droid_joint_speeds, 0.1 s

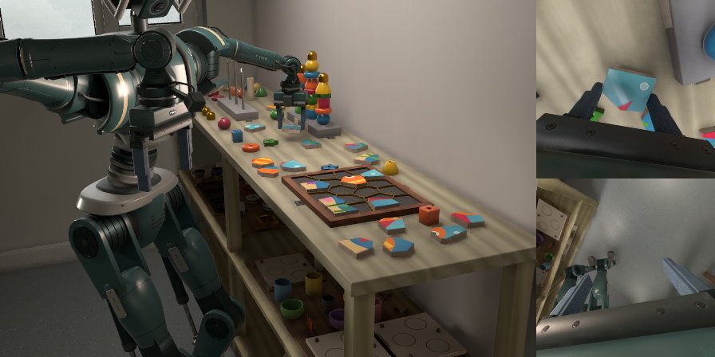R joints -9 109 20 113 -68 92 -152, 357 -393 260, 0 0 -100, 0 -100 0, 110. L joints 84 124 -104 85 -85 71 -121, 98 697 50, 0 0 -100, 99 16 0, 70. Torso joints 431. Base. Camera 962 -1209 597, -42 84 -33, 90 44 -3

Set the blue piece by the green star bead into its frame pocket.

[-0.04, -0.02, -0.03, 0.03, -0.05, -0.06, 0.02, 0.00, -0.07, -0.05, 0.34, 0.63, -0.12, 0.23, 0.35, 0.40, 0.028, 0.000, 0.000, 0.00]
